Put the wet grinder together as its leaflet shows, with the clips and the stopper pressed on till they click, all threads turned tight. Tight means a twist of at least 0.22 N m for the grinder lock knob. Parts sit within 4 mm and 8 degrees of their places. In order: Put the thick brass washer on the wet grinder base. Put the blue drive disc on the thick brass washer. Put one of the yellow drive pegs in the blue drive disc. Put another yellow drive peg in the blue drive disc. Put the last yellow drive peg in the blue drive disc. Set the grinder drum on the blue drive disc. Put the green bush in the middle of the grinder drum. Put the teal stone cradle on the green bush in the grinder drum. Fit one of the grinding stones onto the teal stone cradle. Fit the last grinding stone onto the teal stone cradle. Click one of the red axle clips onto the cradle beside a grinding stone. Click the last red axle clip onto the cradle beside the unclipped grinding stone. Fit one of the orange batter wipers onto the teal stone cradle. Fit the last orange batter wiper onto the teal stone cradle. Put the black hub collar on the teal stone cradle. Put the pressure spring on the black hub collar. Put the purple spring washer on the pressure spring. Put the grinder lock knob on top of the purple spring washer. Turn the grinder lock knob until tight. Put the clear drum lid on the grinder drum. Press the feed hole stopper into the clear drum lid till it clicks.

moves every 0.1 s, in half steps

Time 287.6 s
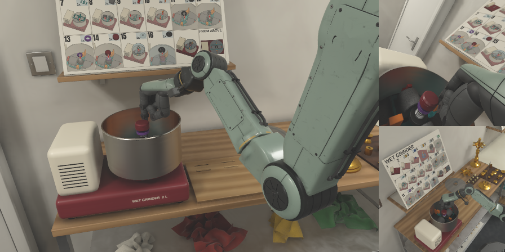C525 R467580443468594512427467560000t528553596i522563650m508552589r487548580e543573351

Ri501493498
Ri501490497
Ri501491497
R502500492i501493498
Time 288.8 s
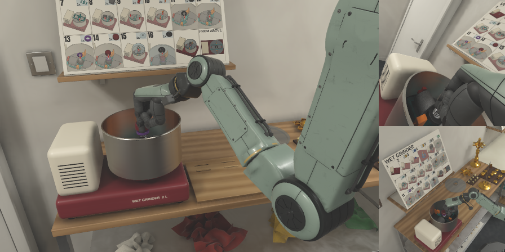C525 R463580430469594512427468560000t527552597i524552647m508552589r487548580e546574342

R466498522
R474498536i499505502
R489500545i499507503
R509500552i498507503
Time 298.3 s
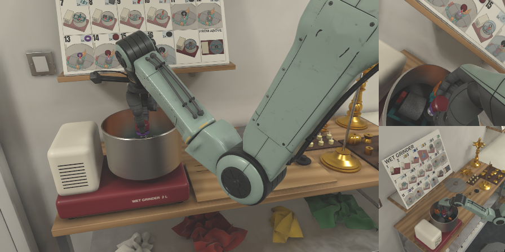C525 R462580436499600501493499600032t516530648i532580650m508583650r486551567e524568356

R501500498500500500500
hold
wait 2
Rt513528492i497486496m499484494
Rt506512498i499494499m500493498
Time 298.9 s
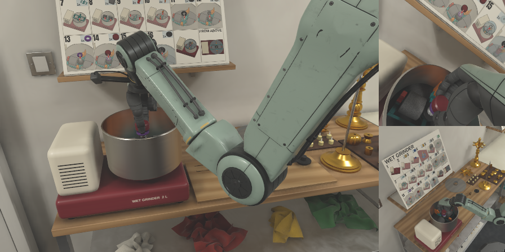C525 R462580436499600502491498600032t517530648i532580650m508583650r486551567e525568356

Rt500499500i500501500m500499500
Rm500501500
R500500500
Rt501500500i500501500m500500499
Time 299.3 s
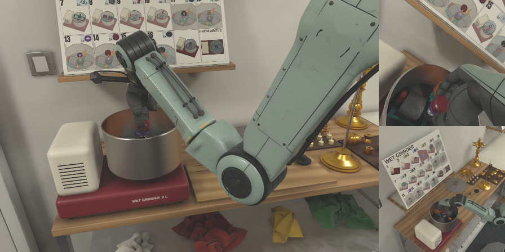C525 R462580436499600501492499600036t516528648i532582650m508585650r486551567e524568356

Rt501498500i500502500m500502500
Rt502494500i499506500m500506500r500499502
Rt503494500i499506500r500499506
Rt502497500i499504500m500502500r500499508
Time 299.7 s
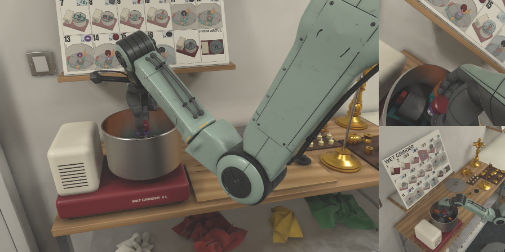C525 R462580436499600501493499600048t518522648i531588650m508591650r487550571e524568356

R500498500t501500500m500499500r500499507
R503480499498504499500r500499506
R504458500r500499504
R519452504498504499500r500499503
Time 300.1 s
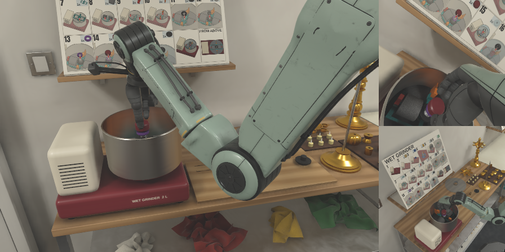C525 R463574436500600501495499600047t519523648i531589650m508589650r487549579e522566358

R537460508498506499500t501499501i500501500m500501500
R562470514500510500500t501496501i500505500m500505500
R585476521500514500500t501493500i500508500m500507500
R596486530500514500500m500506500
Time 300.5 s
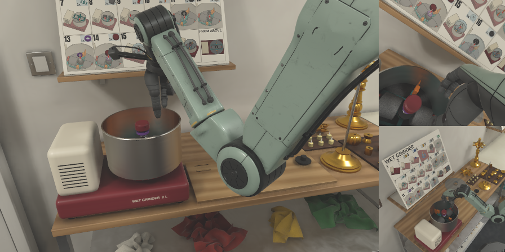C525 R478568440499600501503499600058t520518649i531595650m508595650r487548580e525567361

R595496536501512498500
R590514544502506497500
R580530553505500496500
R576538557505496496500
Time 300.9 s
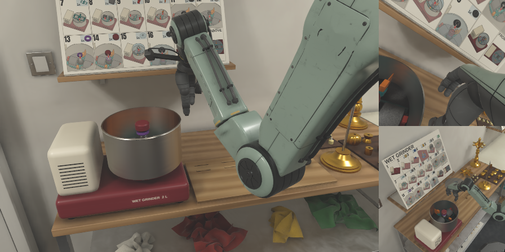C525 R498572451501600502506498600062t520516649i531597650m508597650r487548580e534569361

R577540558505496496500
R577540558505498496500
R577540558505498496500
R575540559505496496500
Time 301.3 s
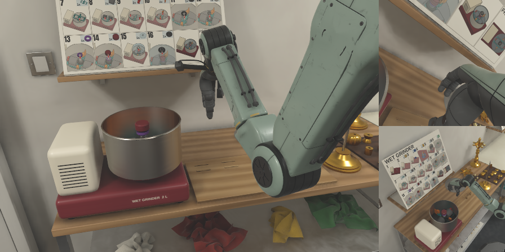C525 R515581464504600505503495600062t520516649i531597650m508597650r487548580e541570362

R575540559505496496500
R576540560505498496500
R576540560507498497500
R575540559507496497500
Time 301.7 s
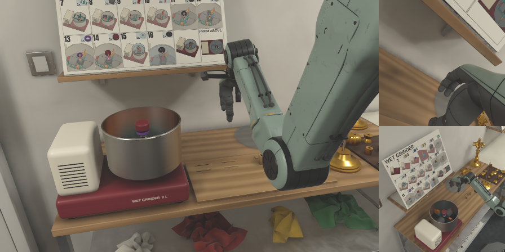C525 R532590477506600507501492600062t520516649i531597650m508597650r487548580e546569364

R575540559
R575540559504498498500
R575542561504498498500
R572542562501498498500
